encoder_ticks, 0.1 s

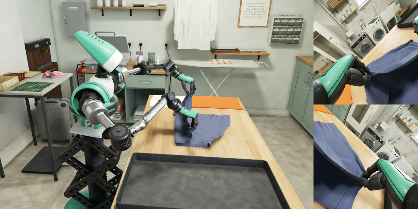R joints 71 47 -53 111 45 -79 45, 578 -148 248, 14 1 -99, 98 14 14, 0, tips 16 38 125, 22 50 126, 8 49 126, -12 47 121, -28 49 109. L joints 104 55 -79 112 62 -65 47, 577 136 340, 24 -6 -97, -93 26 -25, 0, tips 15 -37 125, 23 -51 126, 1 -51 127, -13 -47 122, -28 -49 109. Torso joints 220. Base. Camera 506 -1431 879, -8 93 -37, 100 9 0
2852,2585,1444,3315,2559,1151,2556,0,16,38,125,22,50,126,8,49,126,-12,47,121,-28,49,109,3231,2676,1148,3324,2758,1305,2579,0,15,-37,125,23,-51,126,1,-51,127,-13,-47,122,-28,-49,109,220,0,0,2048

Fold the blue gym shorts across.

2852,2586,1445,3315,2559,1152,2556,0,19,73,107,18,29,116,5,38,120,-12,47,121,-28,49,109,3231,2676,1148,3324,2758,1305,2579,0,19,-72,108,18,-31,116,5,-40,121,-13,-47,122,-28,-50,109,220,0,0,2048
